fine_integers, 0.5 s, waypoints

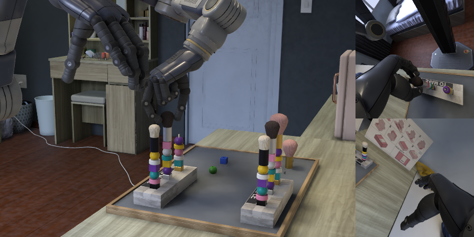R 460 -245 1098, 0 0 -100, 100 0 0, 96, tips 15 -12 123, 21 106 124, 4 106 125, -13 107 122, -28 104 102. L 416 76 976, 0 0 -100, 80 60 0, 26, tips 15 -26 124, 24 -67 126, 6 -67 126, -10 -43 56, -22 -42 51. Base. Camera 822 -856 1198, -37 90 -22, 92 38 1
46000,-24500,109786,-22208,-22208,40,9600,1495,-1204,12306,2111,10564,12424,395,10632,12533,-1255,10667,12163,-2815,10435,10223,41613,7581,97606,14129,28043,70,2617,1508,-2570,12433,2375,-6676,12577,620,-6698,12560,-1001,-4313,5572,-2175,-4181,5096,0,0,0

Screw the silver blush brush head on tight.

45982,-24414,109793,-22218,-22216,32,9600,1492,-1200,12307,2112,10562,12425,393,10631,12533,-1256,10666,12164,-2816,10434,10224,41504,7701,97607,-1493,31371,98,3302,1511,-2207,12433,2375,-7133,12576,617,-7091,12564,-990,-4097,6314,-2146,-3981,5703,32,3,-1
